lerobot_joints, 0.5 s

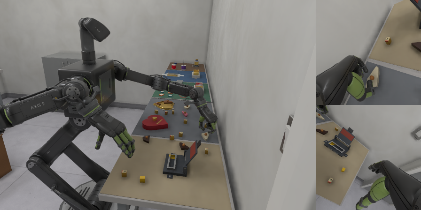R joints 98 116 -73 135 91 -74 21, 289 -423 202, 0 0 -100, 100 -1 0, 96, tips 15 -12 123, 21 106 124, 4 106 125, -13 107 122, -28 104 102. L joints 70 22 -69 66 68 -56 1, 633 66 29, 0 -1 -100, -78 63 -1, 12, tips 17 -28 106, 17 -66 108, 6 -44 74, -10 -40 66, -21 -39 59. Torso joints 351. Base. Camera 513 -1000 611, -13 92 -38, 99 15 3
{"right_j1.pos": 97.8, "right_j2.pos": 116.0, "right_j3.pos": -73.4, "right_j4.pos": 134.5, "right_j5.pos": 91.3, "right_j6.pos": -74.3, "right_j7.pos": 20.5, "right_grip.pos": 100, "right_thumb_x.pos": 14.9, "right_thumb_y.pos": -12.1, "right_thumb_z.pos": 123.1, "right_index_x.pos": 21.1, "right_index_y.pos": 105.7, "right_index_z.pos": 124.2, "right_middle_x.pos": 4.0, "right_middle_y.pos": 106.3, "right_middle_z.pos": 125.3, "right_ring_x.pos": -12.5, "right_ring_y.pos": 106.7, "right_ring_z.pos": 121.6, "right_little_x.pos": -28.1, "right_little_y.pos": 104.4, "right_little_z.pos": 102.2, "left_j1.pos": 69.7, "left_j2.pos": 22.1, "left_j3.pos": -69.0, "left_j4.pos": 66.4, "left_j5.pos": 67.6, "left_j6.pos": -56.4, "left_j7.pos": 1.2, "left_grip.pos": 13, "left_thumb_x.pos": 17.2, "left_thumb_y.pos": -27.9, "left_thumb_z.pos": 106.4, "left_index_x.pos": 17.3, "left_index_y.pos": -66.3, "left_index_z.pos": 107.8, "left_middle_x.pos": 6.1, "left_middle_y.pos": -43.6, "left_middle_z.pos": 74.0, "left_ring_x.pos": -9.5, "left_ring_y.pos": -39.9, "left_ring_z.pos": 65.9, "left_little_x.pos": -21.0, "left_little_y.pos": -39.3, "left_little_z.pos": 59.2, "t1.pos": 351.1, "forward.pos": 0.0, "left.pos": 0.0, "turn_left.pos": 0.0}

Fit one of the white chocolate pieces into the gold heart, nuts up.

{"right_j1.pos": 97.8, "right_j2.pos": 116.0, "right_j3.pos": -73.4, "right_j4.pos": 134.5, "right_j5.pos": 91.3, "right_j6.pos": -74.3, "right_j7.pos": 20.5, "right_grip.pos": 100, "right_thumb_x.pos": 14.9, "right_thumb_y.pos": -12.0, "right_thumb_z.pos": 123.1, "right_index_x.pos": 21.1, "right_index_y.pos": 105.6, "right_index_z.pos": 124.2, "right_middle_x.pos": 3.9, "right_middle_y.pos": 106.3, "right_middle_z.pos": 125.3, "right_ring_x.pos": -12.6, "right_ring_y.pos": 106.7, "right_ring_z.pos": 121.6, "right_little_x.pos": -28.2, "right_little_y.pos": 104.3, "right_little_z.pos": 102.2, "left_j1.pos": 68.6, "left_j2.pos": 21.7, "left_j3.pos": -69.2, "left_j4.pos": 65.6, "left_j5.pos": 67.1, "left_j6.pos": -55.2, "left_j7.pos": 0.9, "left_grip.pos": 13, "left_thumb_x.pos": 17.7, "left_thumb_y.pos": -27.9, "left_thumb_z.pos": 105.9, "left_index_x.pos": 17.2, "left_index_y.pos": -66.3, "left_index_z.pos": 107.6, "left_middle_x.pos": 6.0, "left_middle_y.pos": -43.7, "left_middle_z.pos": 74.2, "left_ring_x.pos": -9.5, "left_ring_y.pos": -39.8, "left_ring_z.pos": 65.9, "left_little_x.pos": -20.8, "left_little_y.pos": -39.3, "left_little_z.pos": 59.3, "t1.pos": 351.0, "forward.pos": -0.2, "left.pos": 0.2, "turn_left.pos": 0.0}
